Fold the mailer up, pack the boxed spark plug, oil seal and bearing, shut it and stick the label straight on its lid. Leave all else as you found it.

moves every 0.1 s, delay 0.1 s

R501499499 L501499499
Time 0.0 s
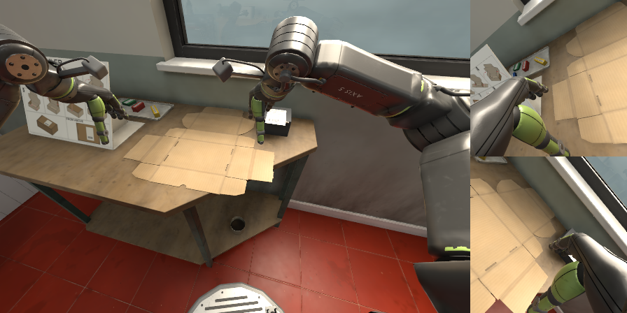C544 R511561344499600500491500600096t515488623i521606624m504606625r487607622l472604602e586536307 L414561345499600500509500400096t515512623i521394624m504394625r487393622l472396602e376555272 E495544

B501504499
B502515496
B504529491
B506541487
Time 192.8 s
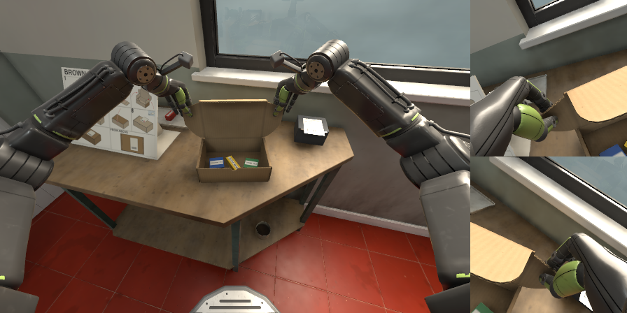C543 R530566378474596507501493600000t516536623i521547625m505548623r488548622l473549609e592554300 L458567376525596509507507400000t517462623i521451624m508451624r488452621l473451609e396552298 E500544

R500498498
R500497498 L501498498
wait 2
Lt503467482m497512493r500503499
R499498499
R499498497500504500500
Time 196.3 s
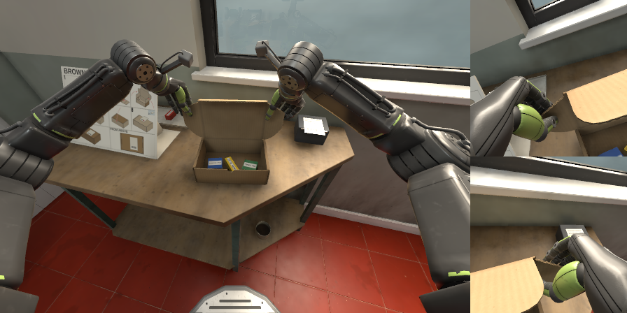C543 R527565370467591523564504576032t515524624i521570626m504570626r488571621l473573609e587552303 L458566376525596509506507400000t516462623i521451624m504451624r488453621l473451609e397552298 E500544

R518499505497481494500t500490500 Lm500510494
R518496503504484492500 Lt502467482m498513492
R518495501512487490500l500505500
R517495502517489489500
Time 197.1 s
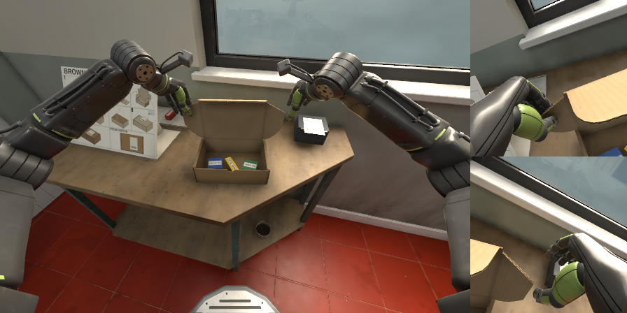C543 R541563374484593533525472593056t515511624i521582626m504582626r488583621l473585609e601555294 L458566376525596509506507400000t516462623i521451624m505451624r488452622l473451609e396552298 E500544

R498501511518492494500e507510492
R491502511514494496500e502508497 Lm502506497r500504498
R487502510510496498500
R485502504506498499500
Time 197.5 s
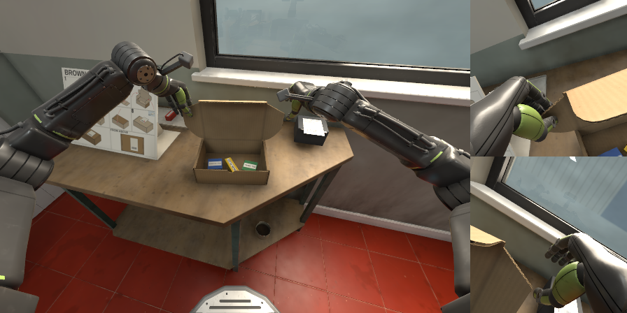C543 R541564380487583555510446584056t515511624i521582626m504582626r488583621l473585609e605560290 L458567376525596509506507400000t516462623i521450624m502451624r488452621l473451609e396552298 E500544

R485499497 Lt502467483m502508495r501506497
R485498489502501499500
R486497485502503498500 Lm501510494
R484496482504505497500
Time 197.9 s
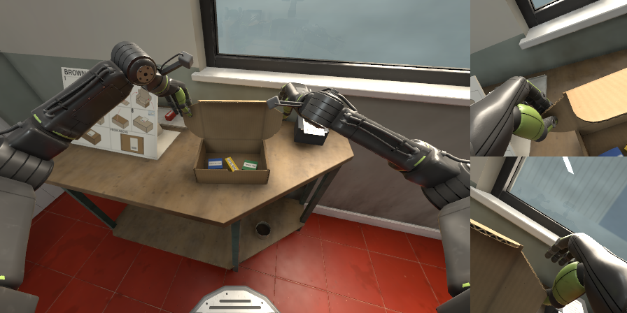C543 R535564380488580559508441580056t514511624i521582626m504582626r488583621l473585609e602562292 L458567376525596509507507400000t516462623i521450624m505451624r487452622l473451609e396552298 E500544

R483496481506507496500
R483497485504506501500 Lm502507496
R484499490500504507500t502500501
R489500496495500513500
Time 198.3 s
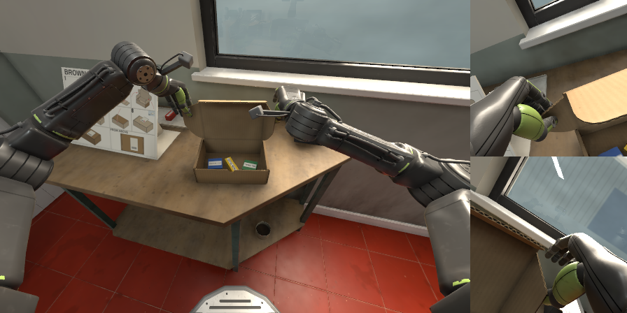C543 R529563374494576565513436576056t514511624i521582626m504582626r488583621l473585609e598563296 L458567376525596509506507400000t516462623i521450624m502451624r487452622l473451609e396552298 E500544

R495502501490496516500t503500501e502502498 Lm501509495
R499503503487492516500t503500500e509498494
R500504504486488515500
R499504504487484513500 Li498522488m503507496
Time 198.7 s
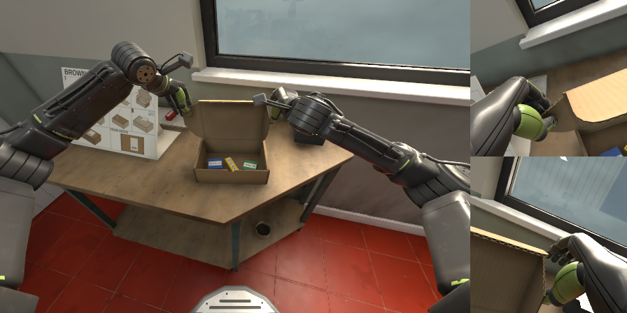C543 R525565373475581554520450584056t514511625i521582626m504582626r488583621l473585609e598564295 L458567376525596509506507400000t516462623i521450624m502451624r487452622l473451609e396552298 E500544

R497504503489482511500t503499500r500499500l500499500
R495504502491481509500t503500500m500499500
R495504502492482509500t503502500i500497500m500497500r500497500l500497500 Lm501510495
R494503501493485508500t502506499m500498499
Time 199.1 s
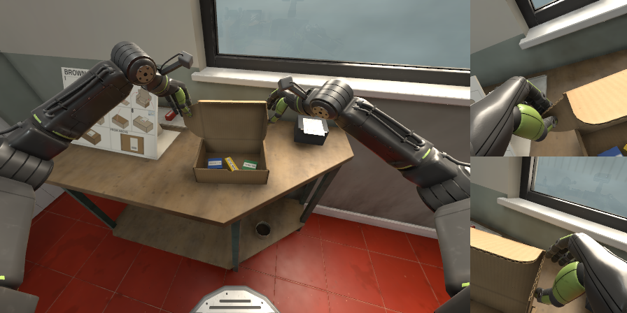C543 R523567374451582529503468595055t513513625i521582626m504582626r488582621l473584609e602564292 L458567376525596509506507400000t516462623i521450625m504451624r487452622l473451609e396552298 E500544

R493503501493487506500t503514498i500492499m500496499r500495500l500495500
R492503500493490505500t504527495i500486498m500493499 Lt502467483m503507496
R493502500494493504500t505531493i499483497m500490499r500495500l500495500
R494501499495496503500t505528492i499485497m500489498 Lm502508495
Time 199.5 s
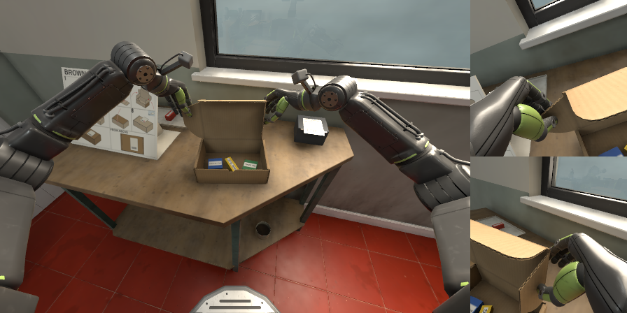C543 R520568374439579509486478596038t512523623i521574625m504578625r488578621l473580609e601565293 L458567376525596509507507400000t516462623i521450625m503451624r487453621l473451609e396552298 E500544

R495500499496498502500t504514496m500492499r500492500l500491500 Lt501468483m500511493
R495500499497499501500t502501500i500494499m500495500r500490500l500490500
R495500499497499501500t501495503m500498501r500491500l500491500
R495501498497499500500t501494502i501498500m500500501 Lm499512492
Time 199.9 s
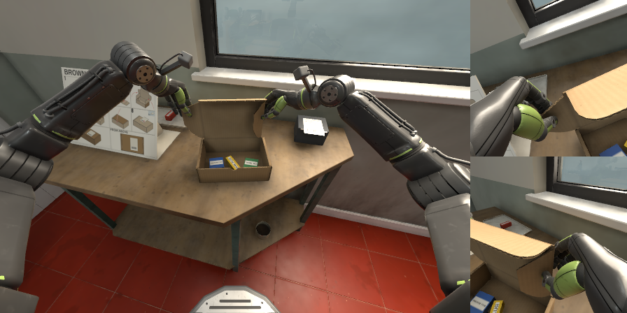C543 R519569375436577502483483597011t514540620i520565624m504567623r488570622l473571609e599565295 L458567376525596509507507400000t516462623i521450625m507451624r487453621l473451609e396552298 E500544

R495501499497500500500t501499501i501497500m500499500r500497500l500497500 Lm498513492
R495501500t502510497i500494499m500497499
R495501500498501500500t503515495i500492498m500496499 Lm501509495
R496501500t505525489i500487496m500493498
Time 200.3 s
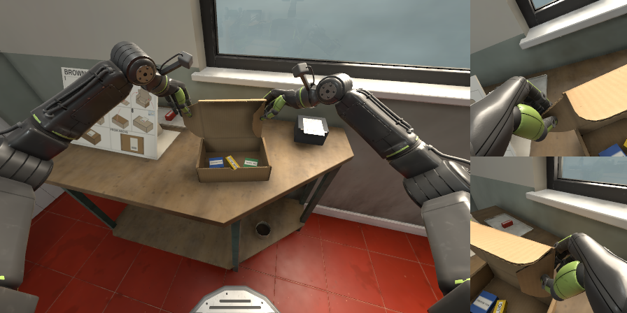C543 R518568375435576499482486597013t513536621i521563624m504565624r488564621l472566609e597565296 L458567376525596509507507400000t515462623i521450625m504452624r487453621l473451609e396552298 E500544

R496501500499501499500t505525488i500485495m500494498
R497500500498501499500t504523488i499485494
R497499500496501499500t503522488i499482493m500494498r500495500l500496500
R497498500495501500500i499481494m500494499l500495500
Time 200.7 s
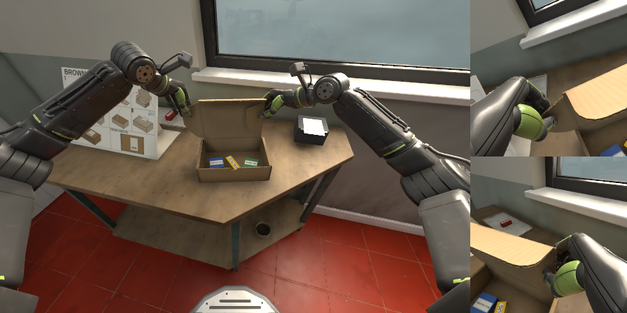C543 R517569376436576498484489598000t515545619i521560623m504559622r488564621l472565609e596564297 L458567376525596509507507400000t515462623i521450625m504451624r487453621l473451609e396552298 E500544

R498498499494501500500m500494499
R498498498495501499500t504524487i500481493m500493498r500497500l500497500
R497499498498500499500t504526486i500481492r500497500l500497500
Ri500481492m500492497
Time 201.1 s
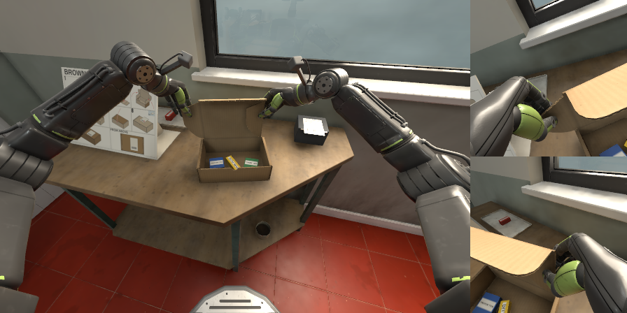C543 R517569376436576494486496599000t514544620i520558624m504558623r488559622l472560609e594562298 L458567376525596509507507400000t515462623i521450625m504451624r487453621l473451609e396552298 E500544

hold
hold
Rt505527485i501480492m501491497r500498500l500499500
L502498498500499500500
L501498496499494499500
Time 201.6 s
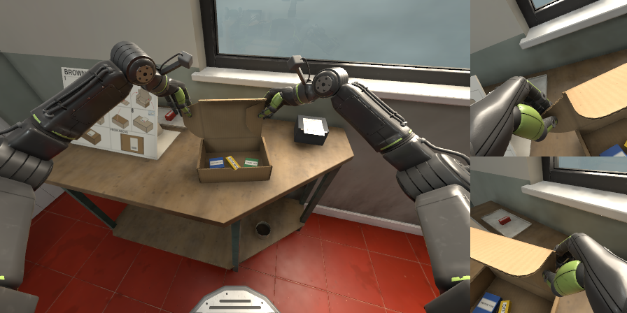C543 R517568377436576494486496599000t513544621i518558624m503557624r488555622l472558609e594562298 L458567376525596509507507400000t515462623i521450625m504451624r487453621l473451609e396552298 E500544

Rt505528485i502479492m501491496l500498500 L501498493499487498500
L501498492499483497500
L502498492499483496500
Rt501531483i493482492r500499500 L504499492499483496500
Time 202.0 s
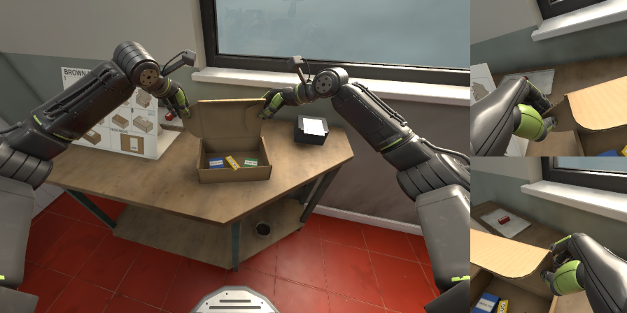C543 R517569377436576494486496599000t517542622i528556625m504555623r488554622l472556609e594562298 L457567374526596512526505404000t515463623i521451624m504451624r487452622l473451609e396552298 E500544

L505499492499483495500e506498505
L506499492500483494500e506497504
L507498492500483494500
L508498492500483494500
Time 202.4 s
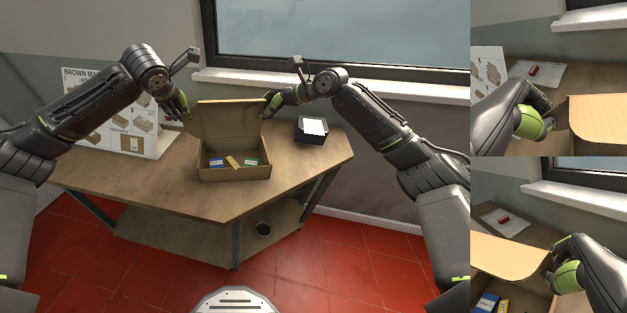C543 R517569377436576494486497599000t516543622i527557625m504556624r488553621l472555609e594562298 L458567371529594519549502413000t515463623i521451625m504451624r487453621l473451609e398551299 E500544

Ri493481491 L509498492501484495500
L510499493502484495500t503467482i498523487r501503499
L509499494501484494500t502472487i498519490m501507496
Rt504529483m501490495 L507499496501490496500t500489496i499508497m500502499r500500501
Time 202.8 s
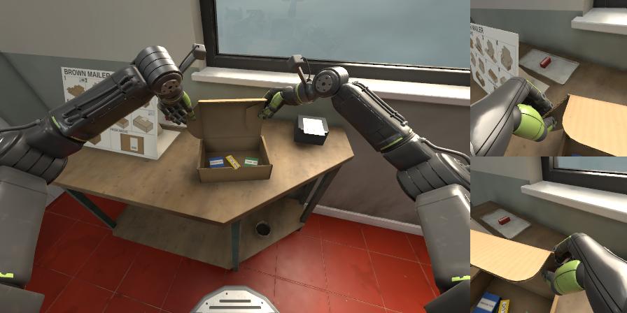C543 R517568377436576494486496599000t513544621i519558625m504557624r488553621l472555609e594562298 L461566368530591527569499428000t515463623i521450625m504452624r488455620l473451609e401551301 E500544

L505499498501496498500t499501500i500499500m500499500r500498500l500499500
L503499499t499503500i500497500m500496501r499495500l500497500
Lt499505499i500496499m500495500r500495500l499495500
Lt500512500i500488499m500487500r499483501l500482500
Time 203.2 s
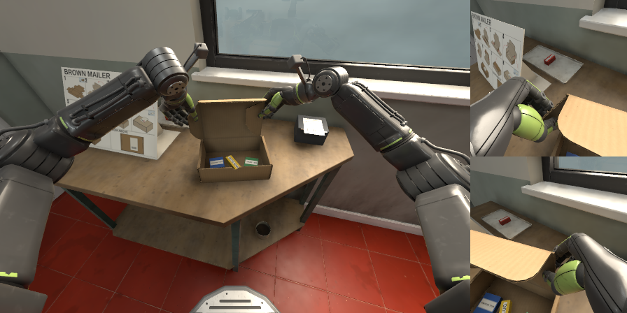C543 R517568377435576494486496599000t512544621i519558625m504557624r488553621l472555609e594562298 L462566368531590530574497432002t515465623i521446626m504449624r488452620l473449609e404551303 E500544

Lt500508501i500485499m500487500r500486501
Lt500504501i501485499m501483500r500488500
R499501498 Lt500500501i500495500m501487500r501491500l500495500
Li500501501m500496501r500492500l500498500
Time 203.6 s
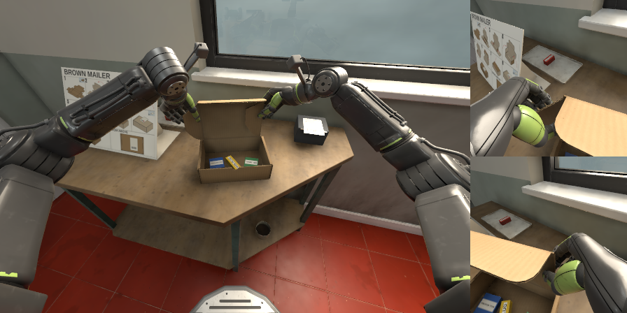C543 R516568376435576494486496599000t513544621i519558625m504557624r488553621l472555609e594562298 L462566368531590530573497432026t515473624i521431624m504433624r487436621l473433609e404551303 E500544

Lm500503501r500494500
hold
Lr500500499
Lm500502500r500503500
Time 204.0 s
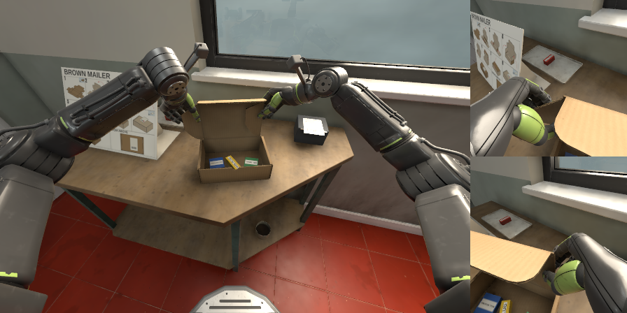C543 R516568376435576494485496599000t513544621i519558625m504557624r488553621l472555609e594562298 L462566368531590530573497432025t515473624i521433625m504432625r488429621l473431609e404551303 E500544

Lr500504500
Rt504528484m500489494
Lr500503500
Lr500503500
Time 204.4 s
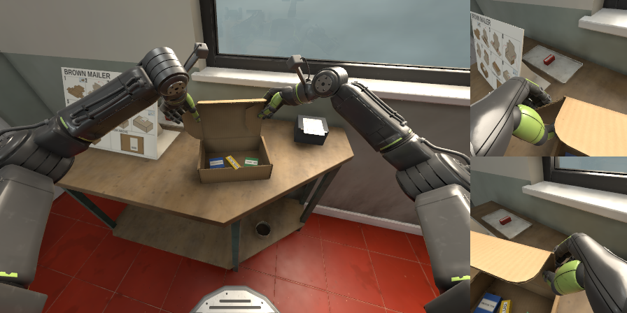C543 R516568376436576494485496599000t512544621i519558625m504557624r488553621l472555609e594562298 L462566368531590530573497432024t515473624i521433625m504433625r488431621l473431609e404551303 E500544

hold
hold
L493500502495509501500t500508500i500492500m500492500r500495500l500492500
L486500504491518502500t500506500i500494500m500493500r500494500l500493500
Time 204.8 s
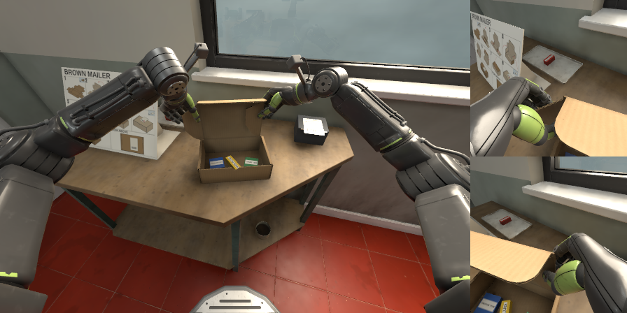C543 R516568376435576494485496599000t512544621i519558625m503557624r488553621l472555609e594562299 L462567368531591528572497431024t515473624i521433625m504434625r487433622l473431609e404551303 E500544

L481499505493520504500t500515500i500486500m500485500r500487500l500485500
L481499504498519506500t500511500r500488500
L482497502505516509500e482499488
L482495501512513511500e480499486
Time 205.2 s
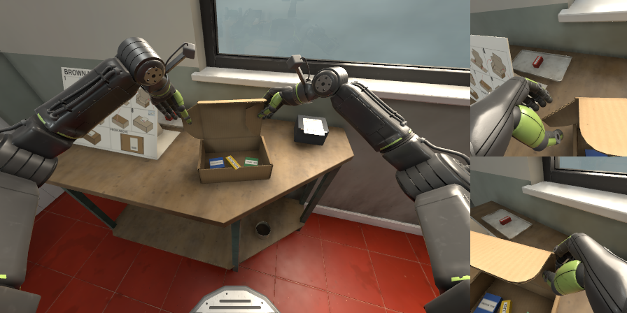C543 R516568376435576494485496599000t512544621i519558625m503557624r488553621l472555609e594562298 L455567370530595512550496413053t515487624i521420625m504419625r487420622l473416609e398551299 E500544

Ri501479490m502488493r499501500 L483494501516511512500
L484496502518510512500
L488498505519509512500
Ri499480491m501488494 L492499507520509511500
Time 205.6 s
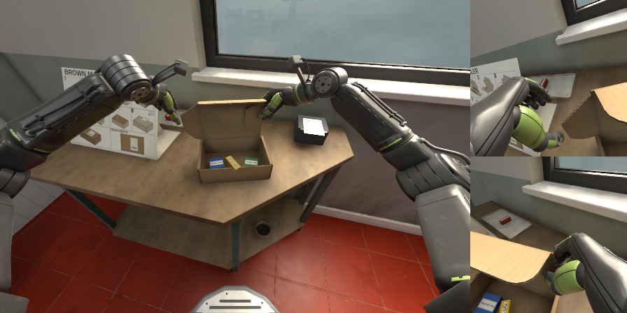C543 R516568376436576494486496599000t513543622i521557625m504557624r487554621l472555609e594562299 L447565372515594532533525409056t515489624i521418625m504418625r487418622l473415609e389552293 E500544

L497500509519509509500
L501501511517508507500
L508502512514506505500
L513502511510504503500
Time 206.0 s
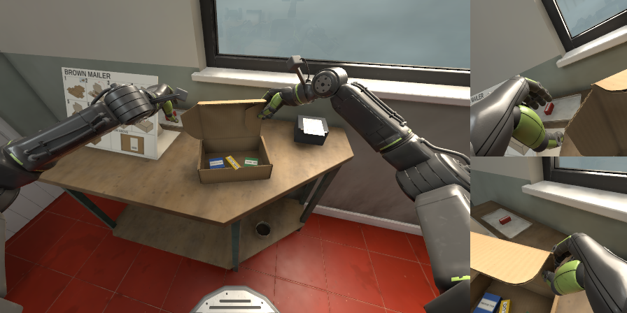C543 R517568376436576493486496599000t513543622i522557625m505557624r487554622l472555609e594562299 L446565377509584554517552416056t515489624i521418625m504418625r487417622l473415609e385557288 E500544

L515501505e507502507
L515500497502500500500
L514497490502498501500
L515498485502497502500
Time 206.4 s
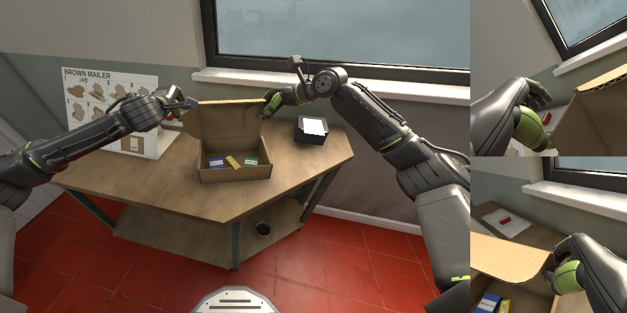C543 R517568376436576494486496599000t513543622i522557625m505557624r487554622l472555609e594562299 L452566379508580560514558420056t513489624i521418625m504418625r487417622l473415609e387558290 E500544

L518497483504495504500t503499501
L519497483505493504500
L518497487503494498500
L516498492500496492500t503499500
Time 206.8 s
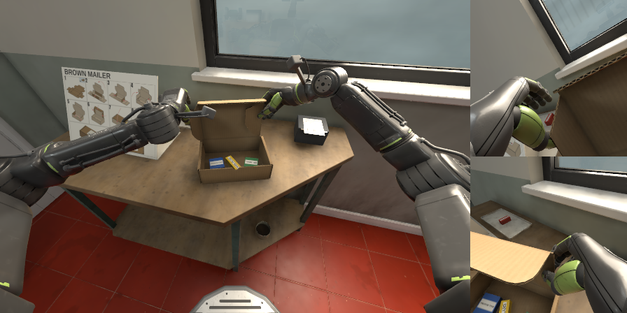C543 R517568376436576494486496599000t514543622i522557625m505557624r487554622l472555609e594562299 L459565372501576565517564425056t514489625i521418625m504418625r487417622l473415609e391560294 E500544

L510500497495500487500
L504502501491504483500e496502496
L501503504488508483500t503499500e488499491
L501503504487513485500
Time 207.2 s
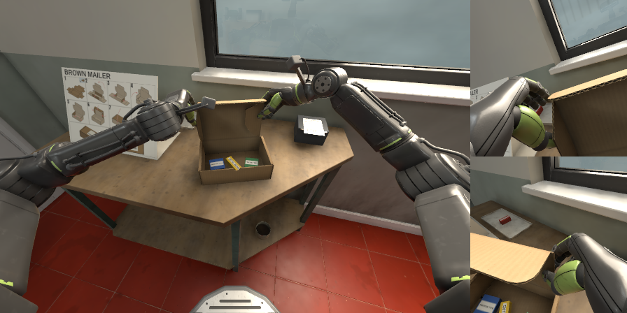C543 R517569376436576493486496599000t513543622i522557625m505557624r487554622l472555609e594563299 L463566372518580557527552419055t514488624i521418625m504418625r487417622l473415609e393562295 E500544

L502504504489516487500
L503503503491518488500t505500500m500501500l500501500
L504503503492519489500
L506502503493518490500t504500500m499500500r500503500l500503500
